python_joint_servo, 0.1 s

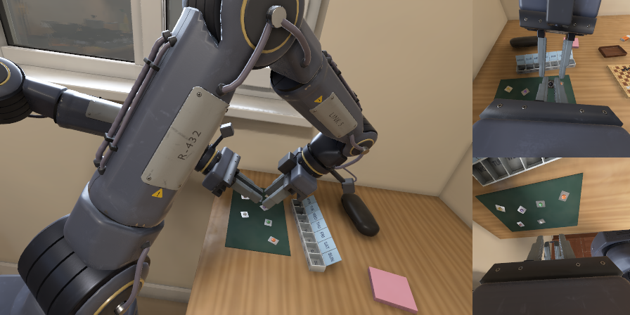R joints 40 13 -26 92 21 79 34, 291 -493 105, 23 47 -85, -95 30 -9, 31. L joints -38 80 42 62 -8 23 -60, 301 -463 104, -22 -84 -49, -95 30 -9, 11. Torso joints 416. Camera -161 -328 452, 87 -15 -48, -10 -99 12
right.servo_j([0.697, 0.218, -0.446, 1.608, 0.372, 1.384, 0.596])
right.gripper.move(0.031)
left.servo_j([-0.668, 1.395, 0.732, 1.084, -0.139, 0.407, -1.054])
left.gripper.move(0.011)
torso.move(0.416)

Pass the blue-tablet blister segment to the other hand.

right.servo_j([0.691, 0.220, -0.442, 1.633, 0.376, 1.356, 0.595])
